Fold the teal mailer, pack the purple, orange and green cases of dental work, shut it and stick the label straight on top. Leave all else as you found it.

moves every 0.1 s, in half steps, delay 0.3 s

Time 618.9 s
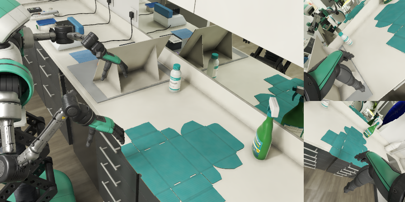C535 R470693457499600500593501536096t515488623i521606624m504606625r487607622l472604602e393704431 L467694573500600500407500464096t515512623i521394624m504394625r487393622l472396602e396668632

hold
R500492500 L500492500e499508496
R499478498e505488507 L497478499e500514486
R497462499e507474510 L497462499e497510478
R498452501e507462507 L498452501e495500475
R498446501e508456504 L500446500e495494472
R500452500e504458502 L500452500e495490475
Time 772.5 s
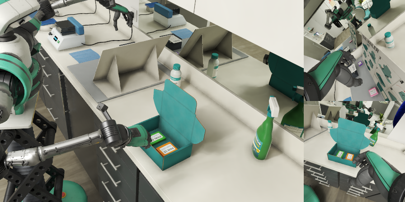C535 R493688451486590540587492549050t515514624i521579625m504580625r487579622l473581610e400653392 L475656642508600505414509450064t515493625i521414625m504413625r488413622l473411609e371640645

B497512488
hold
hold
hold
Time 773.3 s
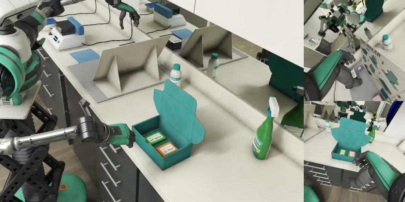C535 R481688453490590542591492540050t515514624i521579625m504580625r487579622l473581610e383653404 L482656644508600504409509459064t515493625i521414625m504413625r488413622l473411609e379640659

L549584578497490499500t500499500i500501500
L550584580499488498500t500496500i500502500m500502500
L547586582499488498500t500501500i500499500m500501500
L547586582501490497500
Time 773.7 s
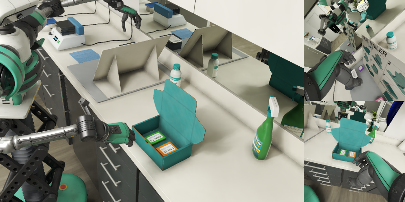C535 R481688454490590541591492540050t515514624i521579625m504580625r487579622l473581610e383653404 L485664652508600504411509456063t515493625i521415625m504413625r488413622l473412609e379641659

L544588579501490497500
L544592572502490499500
L541598557502490499500
L535598541501490497500
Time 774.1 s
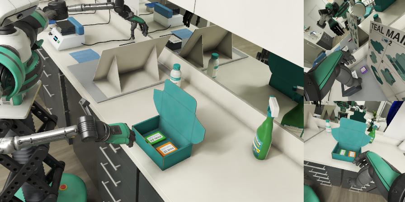C535 R481688453490590541591492540050t515514624i521579625m504580625r487579622l473581610e383653404 L496682670508600503414508449061t515491625i521415625m504415625r488414622l473412609e386645657

L528584530501492497500e540526477
L519564521502492499500e534518479
L510534510
L502512503
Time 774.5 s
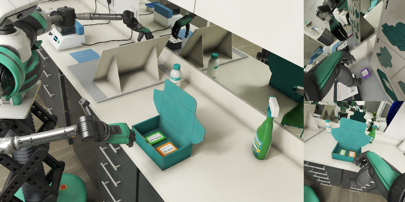C535 R481688453490590541591492540050t515514624i521579625m504580625r487579622l473581610e383653404 L505702682508600503418508443062t515492625i521415625m504415625r488414622l473412609e397652652

hold
hold
hold
L500500500
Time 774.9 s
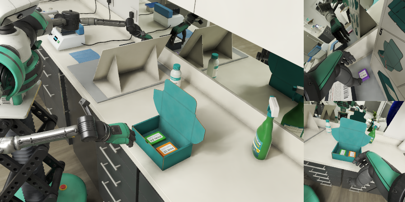C535 R481688453490590541591492540050t515514624i521579625m504580625r487579622l473581610e383652404 L508711685508600504420508440062t515492625i521415625m504415625r488414622l473412609e402655649

hold
hold
L501498497
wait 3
L498536501
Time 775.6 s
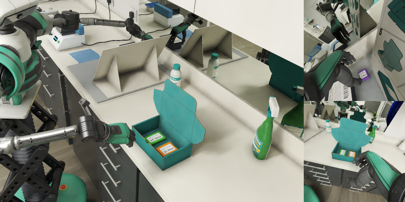C535 R481688453490590541591492540050t515514624i521579625m504580625r487579622l473581610e383652404 L508711685508600504420509440062t515492625i521415625m504415625r488414622l473412609e402655649

L497572499
L499580498
L498566501t500498500i500503500m500503500r500502500l500503500
L500544500t500492500i500509500m500508500r500508500l500508500
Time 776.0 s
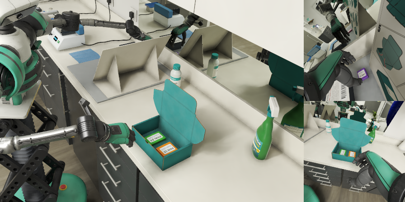C535 R481688453490590541591492540050t515514624i521579625m504580625r487579622l473581610e383652404 L508717685508600504420509440062t515492625i521415625m504415625r488414622l473412609e402656649

L499524498t500489500i500512500m500512500r500512500l500512500
L499510498500500500500t500489500i500512500m500512500r500512500l499511500
Lt500490500i500505500m500505500l499505500
Lt500501500i501500500m500500499r500506499l500505500
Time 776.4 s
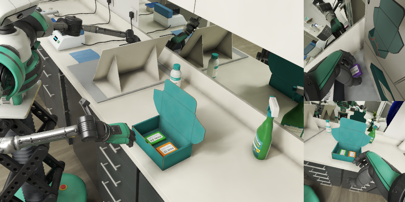C535 R481688453490590541591492540050t515514624i521579625m504580625r487579622l473581610e383652404 L508729684508600504420509440052t515488625i521420625m504420625r488418622l473418609e405661646

Lt500492498i500503499m500501499r500502499
Lt501485497i500508499m500504499r500502499
Lt501479495i499510498m500505499
Lt500481496
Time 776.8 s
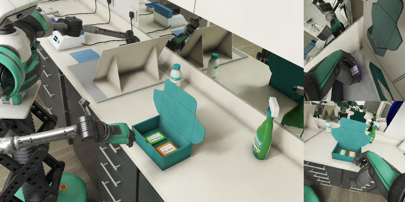C535 R481688453490590541591492540050t515514624i521579625m504580625r487579622l473581610e383652404 L508730684508600504420509440043t515484625i521426625m504426625r488427622l472427609e405662645

Lt500480496i499512498m500507499l500503500
hold
hold
L503448498
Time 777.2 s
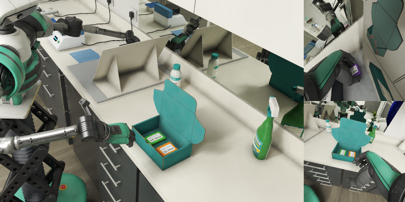C535 R481688453490590541591492540050t515514624i521579625m504580625r487579622l473581610e383652404 L508730684508600504420509440040t516481624i521426625m504426625r487427622l473429609e405662645

L504398492
L503376486e481454525
L499378481e483454521
L492382471
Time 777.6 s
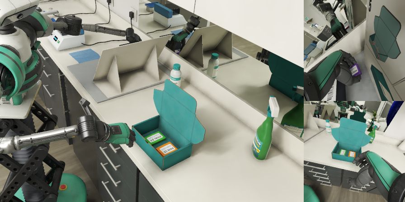C535 R481688454489590541591492540050t515514624i521579625m504580625r487579622l473581610e383653404 L508723684508600504420509440040t516482624i520427626m504427626r487427622l473431609e404661646

L483390458
L469402441
L457414427498504501500
L452420419498514501500
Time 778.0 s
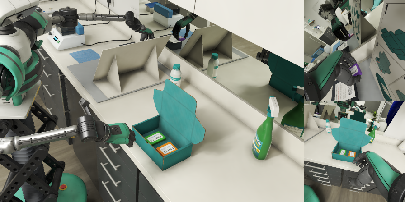C535 R481688453490590541591492540050t515514624i521579625m504580625r487579622l473581610e383653404 L507697679508600504420509440040t516482624i520427626m504427626r487427622l473431609e399651651

L450426416498526501500
L451428415498536501500
L452430412498542501500
L457436406498542501500t499480496m501507498
